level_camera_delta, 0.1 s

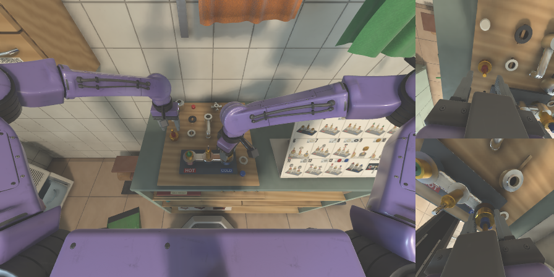R 77 532 275, 0 100 0, 64 0 77, 42. L -158 529 400, 0 100 0, 100 0 0, 52. Base. Head 0 57. Camera 629, 0 84 54, 100 0 0

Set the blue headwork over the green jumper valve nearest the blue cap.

R500501500500545500494 L500500500 B500500500
